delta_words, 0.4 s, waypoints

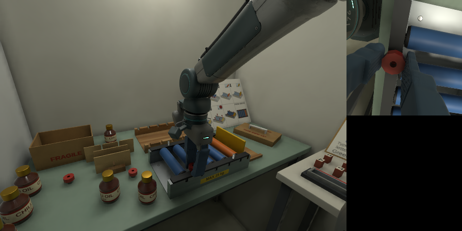R 64 304 392, 0 100 0, -36 0 93, 28. Base. Camera 377, 1 34 94, 100 -3 0

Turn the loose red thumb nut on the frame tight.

R right 12 near 1 tipaway 1 cw 55 close 11 B500500500
